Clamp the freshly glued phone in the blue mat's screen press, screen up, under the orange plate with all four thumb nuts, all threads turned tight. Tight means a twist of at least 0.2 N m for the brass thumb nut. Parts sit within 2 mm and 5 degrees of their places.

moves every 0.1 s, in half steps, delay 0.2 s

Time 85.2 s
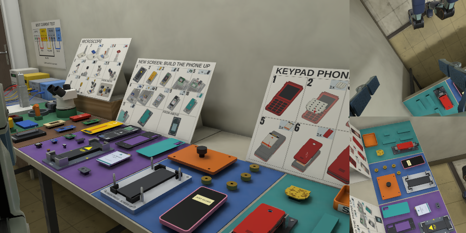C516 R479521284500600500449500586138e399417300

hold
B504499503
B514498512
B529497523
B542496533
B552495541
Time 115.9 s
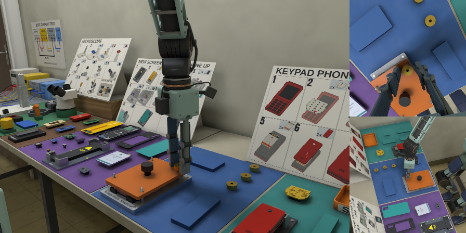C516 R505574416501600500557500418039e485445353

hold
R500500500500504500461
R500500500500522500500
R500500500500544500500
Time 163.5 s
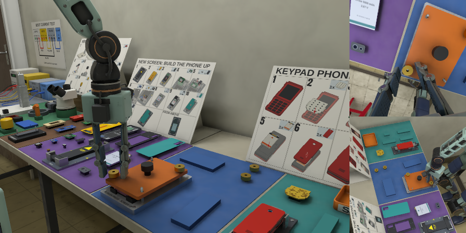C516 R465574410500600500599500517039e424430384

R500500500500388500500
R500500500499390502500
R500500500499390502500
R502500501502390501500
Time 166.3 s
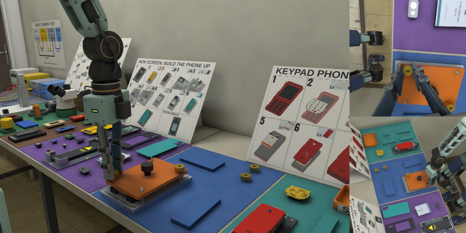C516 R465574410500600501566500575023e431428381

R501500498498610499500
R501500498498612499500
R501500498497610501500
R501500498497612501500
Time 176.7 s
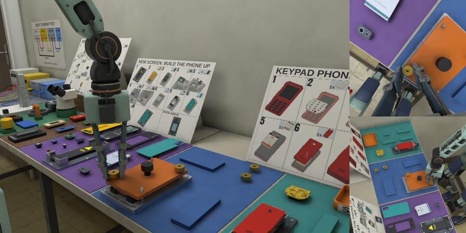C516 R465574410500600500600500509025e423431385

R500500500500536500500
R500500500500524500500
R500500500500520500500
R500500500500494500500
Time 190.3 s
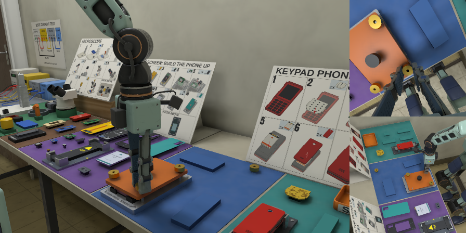C516 R484573393500600500551500414023e427436392

R500500500500424500500
R500500500500402500500
R500500500500392500500
R500500500500390500500
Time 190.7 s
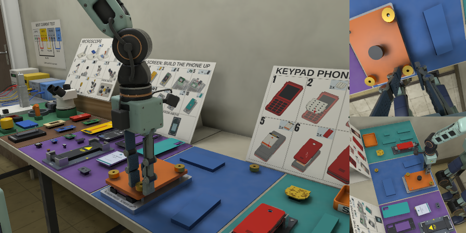C516 R484574393500600500582500443039e431433387

R500500500500388500500
R500500500501390498500
R500500500503388499500
R500500500502388501500
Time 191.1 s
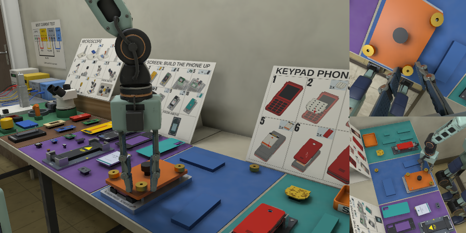C516 R484574393500600500598500522039e437430380

R500500500500390500500
R500500500500390500500
R500498500500388500500
R500498500500388500500
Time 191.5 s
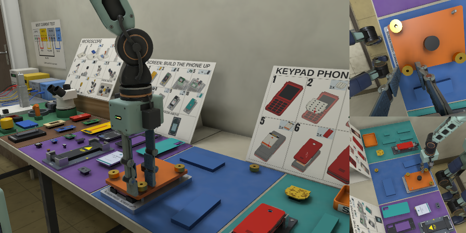C516 R484574393500600500549499587039e443428374

R500500500500390500500
R500500500500388500500
R500500500500390500500
R500500500500388500500
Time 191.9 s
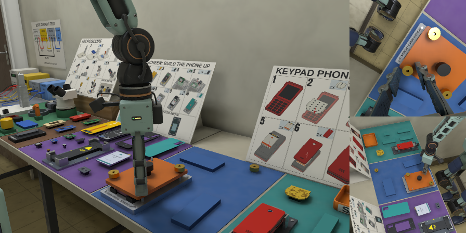C516 R484574393500600500459500591039e448427369

R500500500500390500500
R500500500500388500500
R500500500500390500500
R500500500500388500500
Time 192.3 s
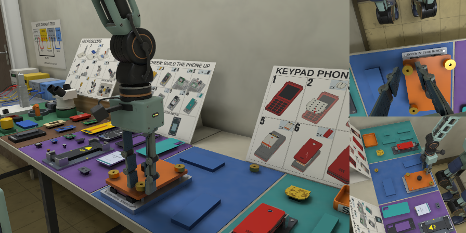C516 R484574393500600500409500540039e452426364

R500500500500390500500
R499500497500390500500
R499500497500388500500
R500500500500390500500
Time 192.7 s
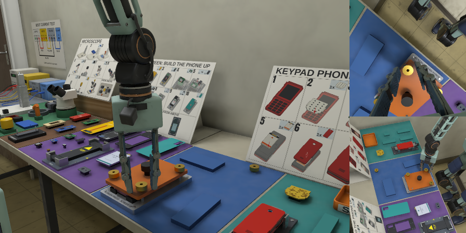C516 R483574393501600500414501449039e457426359

R499500502499390502500
R500500500500390500500e521506479
R500502500500390500500
R500502500500388500500
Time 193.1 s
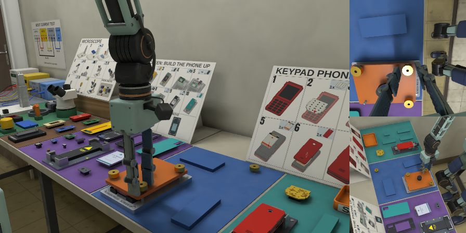C516 R483574393500600500479500402039e462427354

R502500501500388500500
R500500500500392500500
R500500500500402500500
R500500500502418501500
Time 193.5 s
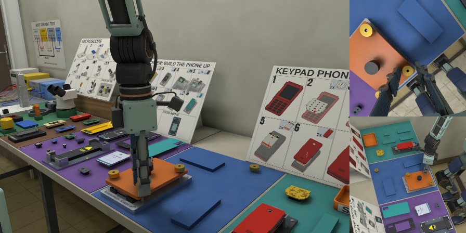C516 R483574393500600500558500418039e468429349

R500500500501454503500
R500500500500486500500
hold
hold
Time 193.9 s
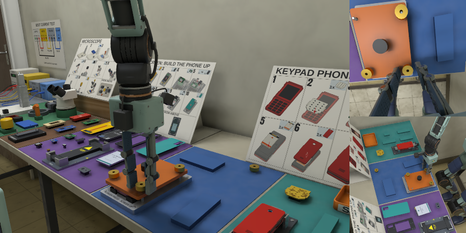C516 R484574393500600500585500447039e471431345

R500500500500522500461
R500500500500548500500
R500500500500576500500
R500500500500598500500
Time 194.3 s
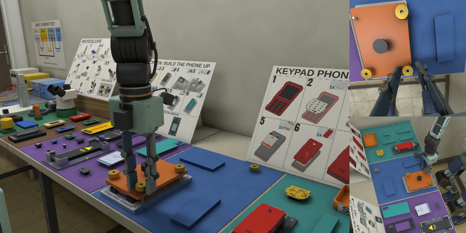C516 R483574393500600500578500438037e469430347

R500500500500610500500
R500500500500612500500
R500500500500610500500
R500500500500610500500
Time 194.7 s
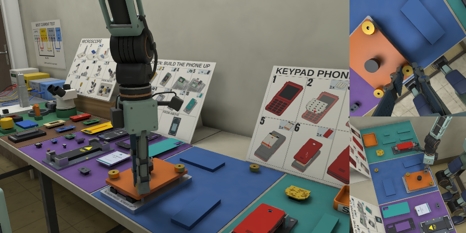C516 R483574393500600501516501401023e464428352

R500500500500610500500
R500500500500610500500
R500500500499614502500
R500500500499610502500
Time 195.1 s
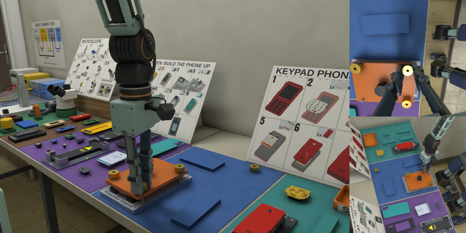C516 R483574393500600501438501422023e459427357

R500500500500612500500
R500500500498610499500e472498529
R500500500499612502500
R500500500499612502500
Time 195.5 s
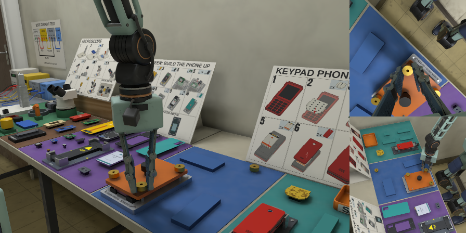C516 R484574393500600501400500493023e454426363

R500500500499610502500
R500500500499610502500
R500500500499612502500
R500500500499612502500
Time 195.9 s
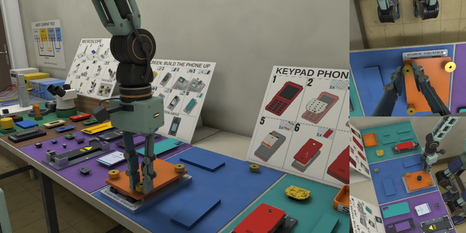C516 R484574393500600500436500577023e449426367

R500500500500612500500
R500500500500612500500
R500500500499610502500
R500500500500610500500
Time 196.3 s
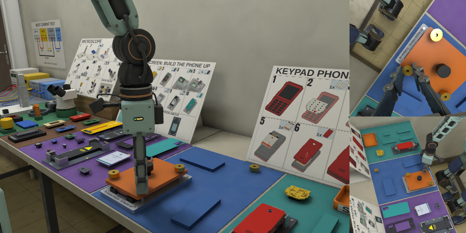C516 R484574393500600501515499599023e445427372

R500500500498610499500
R500500500497612501500e468512534
R500500500499610502500
R500500500498612499500
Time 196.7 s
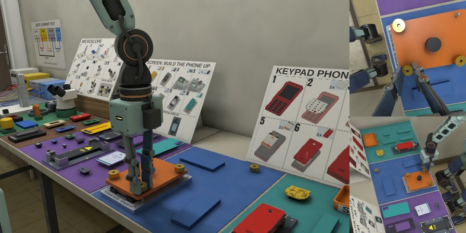C516 R484574393500600501583500556023e439429378

R500500500497612501500
R500500500499612502500
R500500500500610500500
R500500500497608501500
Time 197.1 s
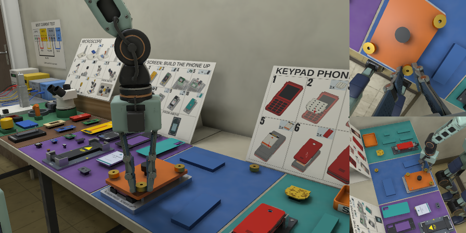C516 R484574393500600501599500486023e433432384

R500500500497598501500
R500500500500580500500
R500500500500546500500
R500500500500516500500
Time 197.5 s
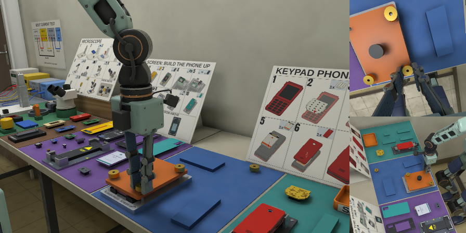C516 R484574393500600500562500421023e428436391

hold
hold
R500500500500478500516
R500500500500452500500
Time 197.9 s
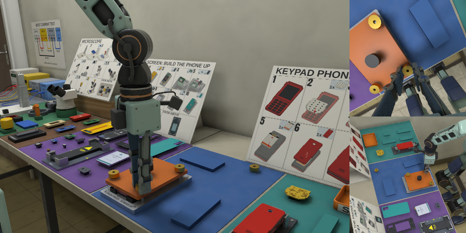C516 R484574393500600501550500414023e427436391

R500500500500424500500
R500500500500402500500
R500500500500390500500
R500500500501388498500
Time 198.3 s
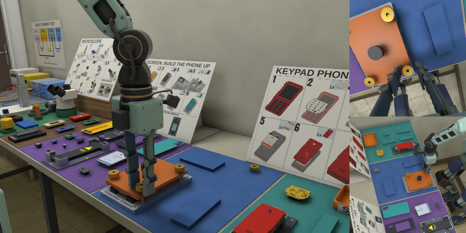C516 R484574393500600500582500442039e431433387

R500500500502390501500
R500498500502390501500
R502498501500388500500
R498500499500388500500
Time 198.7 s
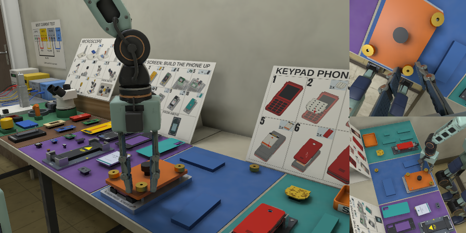C516 R484574393500600500598500522039e438430380

R500500500500390500500
R500500500500388500500
R500500500502388501500
R500500500502390501500
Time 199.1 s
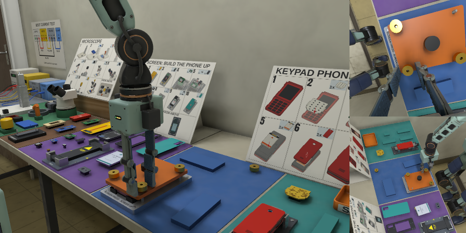C516 R484574393500600500539500592039e443428374

R500500500500390500500
R500500500500390500500
R500500500500392500500
R500498500500390500500
